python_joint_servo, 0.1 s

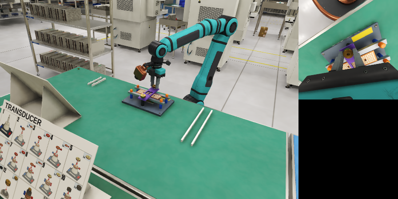R joints 48 -22 127 0 75 -11, 305 -269 888, 0 0 -100, 59 81 0, 29. Camera 1453 -149 1460, -86 -11 -50, -16 99 6
arm.servo_j([0.832, -0.383, 2.213, -0.003, 1.309, -0.200])
arm.gripper.move(0.029)

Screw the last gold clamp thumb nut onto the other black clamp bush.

arm.servo_j([0.830, -0.386, 2.215, -0.007, 1.306, 0.510])
arm.gripper.move(0.000)
